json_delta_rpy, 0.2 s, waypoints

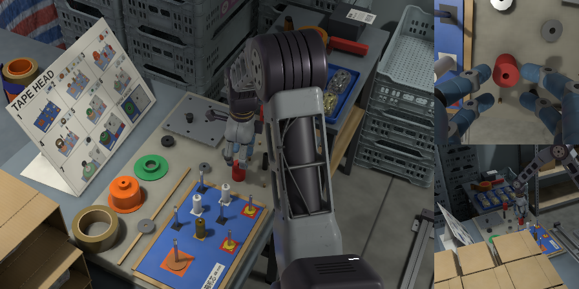R 639 -412 99, 1 0 -100, 18 -98 1, 31, tips 19 -23 146, 18 23 146, -18 22 146, -18 -23 146. Base. Camera 232 489 1169, 32 -61 -72, -89 -46 0

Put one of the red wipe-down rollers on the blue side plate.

{"arm": {"position": {"x": 0.4, "y": 1.3, "z": -8.0}, "thumb": {"thumb_x": 0.0, "thumb_y": -0.5, "thumb_z": 0.2}, "index": {"index_x": 0.0, "index_y": 0.6, "index_z": 0.8}, "middle": {"middle_x": 0.0, "middle_y": -0.7, "middle_z": -0.1}, "ring": {"ring_x": 0.0, "ring_y": 0.2, "ring_z": 0.0}}, "base": {"forward": 0.0, "left": 0.1, "turn_left": 0.0}}
